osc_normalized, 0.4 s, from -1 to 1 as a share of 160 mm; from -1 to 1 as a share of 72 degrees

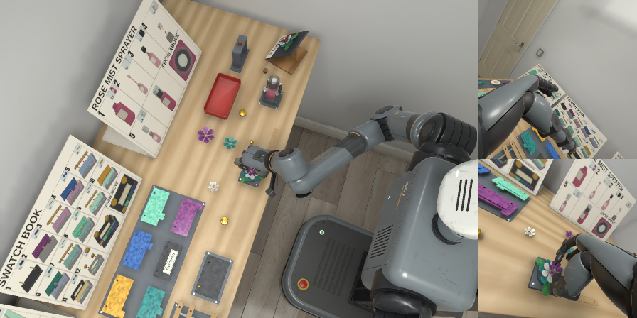R 488 -89 46, 0 2 -100, 98 -19 0, 11, tips 17 26 108, 25 63 109, 6 45 64, -14 42 56. L 397 397 406, 85 -48 -20, -50 -87 -2, 96, tips 17 13 122, 29 -106 123, 6 -107 125, -18 -107 121. Camera 383 289 1346, 11 -29 -95, -92 -39 1

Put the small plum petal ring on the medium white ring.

[0.001, -0.001, -0.075, 0.000, 0.000, 0.000, 1.00, 0.000, 0.000, 0.000, 0.000, 0.000, 0.000, 0.000, 0.000, 0.000, 0.000, 0.000, 0.000, 0.000, 0.000, 0.000, 0.000, 0.000, 0.000, -1.00, 0.000, 0.000, 0.000, 0.000, 0.000, 0.000, 0.000, 0.000, 0.000, 0.000, 0.000, 0.000]
